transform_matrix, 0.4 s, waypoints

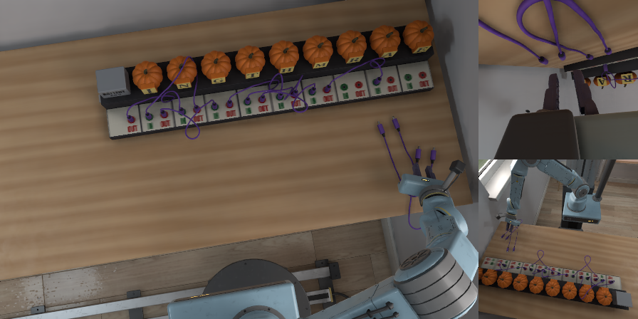R 403 -493 54, 70 -25 -67, 35 94 2, 22. Base. Camera 334 7 1200, 15 -3 -99, -17 -99 0
matrix: -0.621 0.350 0.701 0.403 0.245 0.936 -0.251 -0.493 -0.745 0.016 -0.667 0.054; gripper: 0.022
base: 0.000 0.000 0.000

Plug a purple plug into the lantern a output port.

matrix: -0.587 0.477 0.655 0.438 0.331 0.879 -0.343 -0.505 -0.739 0.016 -0.674 0.036
